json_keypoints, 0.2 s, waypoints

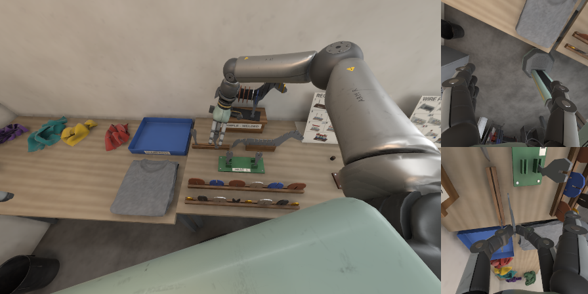R 622 -139 202, -3 28 -96, -95 30 11, 0, tips 0 -9 144, 23 89 140, 0 7 146, -23 89 140. L 340 445 460, 0 0 -100, 0 -100 0, 126, tips 0 76 145, 23 -74 147, 0 -74 147, -23 -74 147. Base. Head -16 53. Camera 126 -19 753, 57 -17 -80, -28 -96 0
{"right": {"points": [625.1, -172.5, 316.8, 631.4, -142.3, 200.5, 612.4, -136.4, 202.7], "thumb": [0.0, -9.0, 144.2], "index": [23.0, 88.6, 140.3], "middle": [0.0, 6.6, 146.0], "ring": [-23.0, 88.6, 140.3]}, "left": {"points": [339.8, 445.8, 580.3, 339.6, 372.4, 460.5, 339.6, 518.5, 460.1], "thumb": [0.0, 75.7, 144.9], "index": [23.0, -74.1, 146.5], "middle": [0.0, -74.1, 146.5], "ring": [-23.0, -74.1, 146.5]}, "base": [0.0, 0.0, 0.000], "head": [-0.281, 0.930]}

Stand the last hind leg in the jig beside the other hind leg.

{"right": {"points": [552.3, -228.1, 315.1, 558.2, -196.3, 199.1, 539.2, -190.4, 201.5], "thumb": [0.0, 4.0, 137.9], "index": [23.0, 88.9, 140.6], "middle": [0.0, -14.1, 134.8], "ring": [-23.0, 88.9, 140.6]}, "left": {"points": [339.5, 445.2, 580.4, 339.4, 372.1, 460.5, 339.4, 518.2, 460.4]}, "base": [-0.8, -0.5, 0.000], "head": [-0.279, 0.930]}
